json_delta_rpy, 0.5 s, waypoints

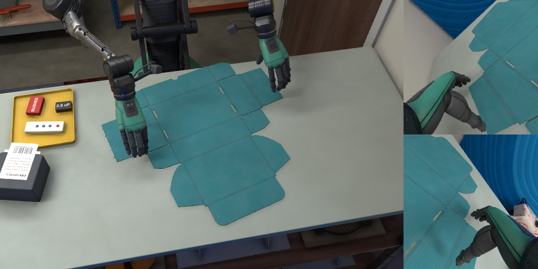R 682 -146 844, -6 -12 -99, 97 24 -9, 96, tips 15 -12 123, 21 106 124, 4 106 125, -13 107 122, -28 104 102. L 530 287 860, -10 7 -99, -97 -23 8, 96, tips 15 12 123, 21 -106 124, 4 -106 125, -13 -107 122, -28 -104 102. Base. Camera 1420 -94 1885, -56 11 -82, 18 98 1

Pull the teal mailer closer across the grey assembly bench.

{"right": {"position": {"x": 6.6, "y": -11.6, "z": -31.1}, "rotation": {"roll": -0.4, "pitch": -0.2, "yaw": 1.2}, "thumb": {"thumb_x": -0.1, "thumb_y": 0.0, "thumb_z": 0.0}}, "left": {"position": {"x": 42.9, "y": -22.0, "z": -40.1}, "rotation": {"roll": 0.9, "pitch": 0.3, "yaw": 2.5}}, "base": {"forward": 0.0, "left": -0.1, "turn_left": 0.0}}
